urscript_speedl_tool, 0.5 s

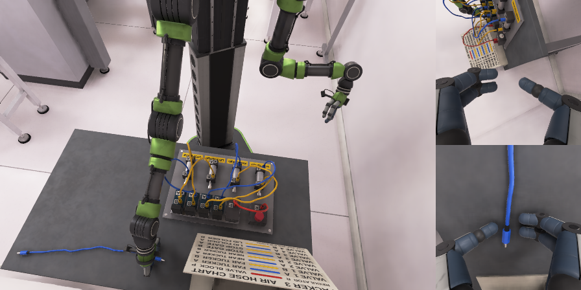R -228 1070 115, 0 100 0, 9 0 100, 31, tips 0 -24 129, 12 24 131, -12 23 130. L 509 891 663, -53 38 -76, 41 90 17, 31, tips 0 24 129, 12 -24 130, -12 -24 130. Base. Camera 1073, 2 86 51, 100 -2 0

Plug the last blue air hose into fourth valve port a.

speedl(in_tool([0.000, 0.001, 0.003, 0.00, 0.00, 0.00]), a=5) # right
rq_move(208) # right
set_thumb([0.000, 0.009, 0.000]) # right
set_index([0.000, -0.008, 0.001]) # right
set_middle([0.000, -0.009, 0.000]) # right
speedl(in_tool([0.000, 0.000, 0.000, 0.00, 0.00, 0.00]), a=5) # left
rq_move(192) # left
set_thumb([0.000, 0.000, 0.000]) # left
set_index([0.000, 0.000, 0.000]) # left
set_middle([0.000, 0.000, 0.000]) # left
set_base([0.000, 0.000, 0.000])
